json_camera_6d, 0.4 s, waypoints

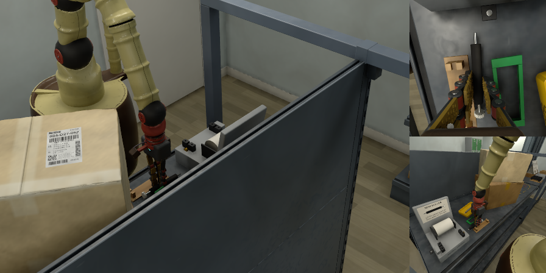R -147 150 1850, 4 80 60, 67 43 -61, 17. Camera 1236, -5 -80 -59
{"arm": {"position": [-0.147, 0.150, 1.850], "rotation": [0.745, -0.423, 0.516, 0.666, 0.427, -0.611], "gripper": 0.017}}

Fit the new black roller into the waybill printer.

{"arm": {"position": [-0.146, 0.085, 1.817], "rotation": [0.742, -0.430, 0.515, 0.669, 0.423, -0.612], "gripper": 0.000}}
